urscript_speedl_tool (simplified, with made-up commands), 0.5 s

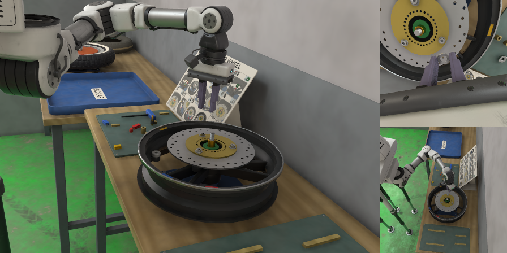R 74 333 917, 0 100 1, -89 -1 46, 22. Base. Camera 541, 3 40 92, 100 -8 0

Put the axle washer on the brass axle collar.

speedl(in_tool([0.086, -0.080, 0.009, 0.00, 0.00, 0.00]), a=5)
rq_move(255)
set_base([0.000, 0.000, 0.000])
